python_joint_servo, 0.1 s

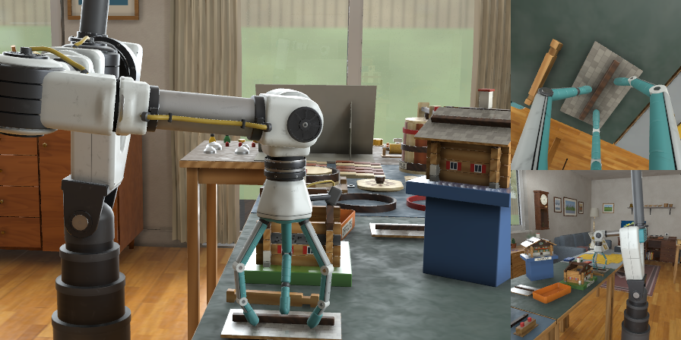R joints 93 92 -92 107 -92 84 -72, 412 -466 25, 0 0 -100, -4 -100 0, 61, tips 0 -16 197, 41 24 199, -41 24 199. Torso joints 252. Base. Camera 432 -1606 425, -5 99 -16, 100 6 1
arm.servo_j([1.632, 1.604, -1.611, 1.871, -1.604, 1.463, -1.257])
arm.gripper.move(0.061)
arm.move_thumb(0.000, -0.016, 0.197)
arm.move_index(0.041, 0.024, 0.199)
arm.move_middle(-0.041, 0.024, 0.199)
torso.move(0.252)
base.move(0.000, 0.000, 0.000)

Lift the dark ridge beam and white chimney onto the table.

arm.servo_j([1.631, 1.604, -1.611, 1.871, -1.604, 1.462, -1.257])
arm.gripper.move(0.064)
arm.move_thumb(0.000, -0.021, 0.199)
arm.move_index(0.040, 0.023, 0.199)
arm.move_middle(-0.040, 0.023, 0.199)
